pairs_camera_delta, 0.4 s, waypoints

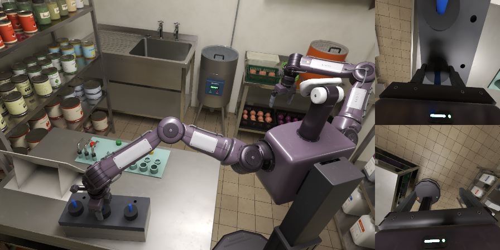R 526 -123 1397, -6 78 63, 95 -16 28, 110. L -354 359 1031, -6 78 63, 9 -62 78, 55. Base. Camera 1109, 6 -77 -63

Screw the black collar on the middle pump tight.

R: position x=+0 y=+0 z=+0 rotation rx=+0.0 ry=-0.1 rz=+0.1 | L: position x=+1 y=+0 z=+1 rotation rx=-0.8 ry=+10.0 rz=+8.1 grip=+13 | base forward=+0 left=+0 turn_left=+0.0
